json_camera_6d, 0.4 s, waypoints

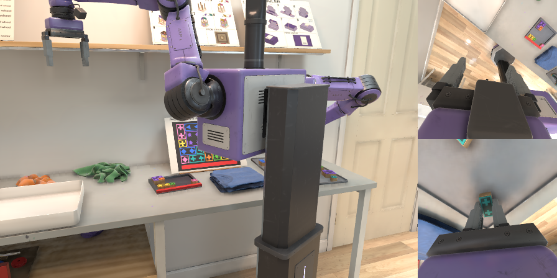R 387 176 1405, -1 97 23, 91 10 -40, 24. L -429 -235 919, 0 97 23, 72 -16 67, 94. Base. Camera 526, 0 -97 -23
{"right": {"position": [0.387, 0.176, 1.405], "rotation": [0.414, -0.209, 0.886, 0.910, 0.103, -0.401], "gripper": 0.024}, "left": {"position": [-0.429, -0.235, 0.919], "rotation": [-0.691, -0.171, 0.703, 0.723, -0.158, 0.672], "gripper": 0.094}, "base": [0.000, 0.000, 0.000]}

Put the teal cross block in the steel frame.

{"right": {"position": [0.374, 0.129, 1.405], "rotation": [0.357, -0.215, 0.909, 0.934, 0.091, -0.345], "gripper": 0.018}, "left": {"position": [-0.429, -0.235, 0.919], "rotation": [-0.690, -0.170, 0.703, 0.723, -0.158, 0.672], "gripper": 0.094}, "base": [0.000, 0.000, 0.000]}
